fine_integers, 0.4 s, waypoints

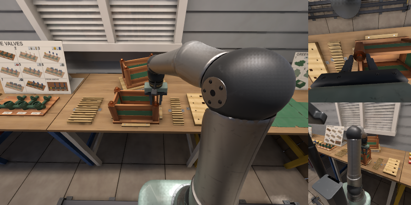R 466 146 997, 0 0 -100, 0 100 0, 40. Base. Camera 14 151 1446, 71 1 -71, 1 -100 0
46587,14613,99746,0,31373,-1,3965,0,0,0

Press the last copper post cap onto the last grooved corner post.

43416,14572,107510,16,31378,-5,3965,2,12,0
